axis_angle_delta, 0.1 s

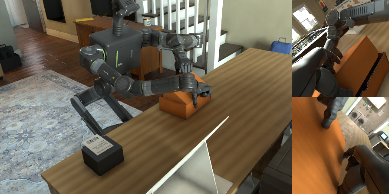R 646 23 59, -2 26 -97, -7 96 26, 55, tips 14 -1 124, 15 94 126, 6 43 74, -10 41 66, -21 40 59. L 518 33 133, 22 -27 -94, -82 47 -33, 50, tips 16 -2 124, 15 -90 126, 6 -43 75, -10 -40 66, -22 -39 60. Base. Camera 1283 -982 728, -63 61 -48, 72 69 -6

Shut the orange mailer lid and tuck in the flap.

right position: 0.0 0.0 0.0; rotation: 0.01 -1.00 0.05 0.1; gripper: 5.5; thumb: 0.2 0.0 0.0; index: 0.1 0.1 0.0; middle: 0.0 0.0 0.0; ring: 0.0 0.0 -0.1; little: 0.0 0.0 0.0
left position: -0.4 0.0 -1.6; rotation: -0.39 -0.91 -0.17 5.9; gripper: 4.7; thumb: -0.2 -0.3 0.0; index: 0.0 0.0 0.0; middle: 0.0 0.0 -0.1; ring: 0.0 0.0 -0.1; little: 0.0 0.0 -0.1
